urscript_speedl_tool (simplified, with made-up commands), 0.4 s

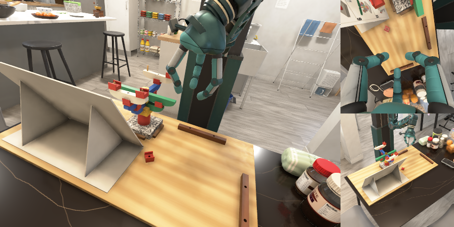R 72 161 377, -4 100 5, 97 2 25, 44, tips 0 -31 152, 26 15 152, -26 15 152. Base. Camera 444, 6 54 84, 99 -12 0

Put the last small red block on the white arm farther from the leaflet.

speedl(in_tool([-0.002, 0.001, 0.000, 0.00, 0.00, 0.00]), a=5)
rq_move(179)
set_thumb([0.000, 0.000, 0.000])
set_index([0.000, 0.000, 0.000])
set_middle([0.000, 0.000, 0.000])
set_base([0.020, 0.000, -0.119])
